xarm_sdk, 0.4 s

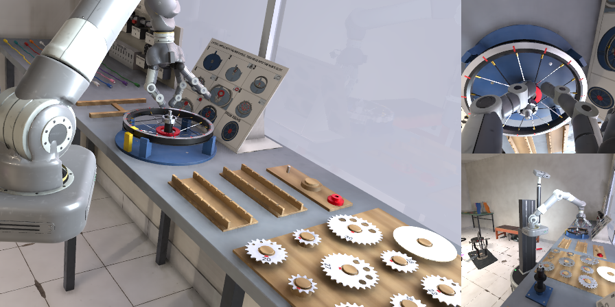R 336 565 115, 15 -10 -98, 95 30 11, 6, tips 0 -15 176, 30 124 158, 0 14 179, -30 122 159. Base. Camera 232 -864 552, 21 90 -38, 98 -16 15
arm.set_servo_cartesian([335.7, 565.4, 115.3, 173.5, 7.7, 106.9])
arm.set_gripper_position(33)
arm.move_thumb(0.0, -15.4, 176.1)
arm.move_index(30.3, 124.1, 157.6)
arm.move_middle(0.0, 13.8, 178.7)
arm.move_ring(-30.3, 122.3, 159.3)
base.move(0.0, 0.0, 0.0)

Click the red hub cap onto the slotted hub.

arm.set_servo_cartesian([338.5, 537.3, 139.7, 179.9, 0.1, 128.8])
arm.set_gripper_position(34)
arm.move_thumb(0.0, -16.0, 176.1)
arm.move_index(30.3, 125.8, 155.8)
arm.move_middle(0.0, 13.5, 178.8)
arm.move_ring(-30.3, 124.5, 157.6)
base.move(-0.1, 0.0, 0.0)
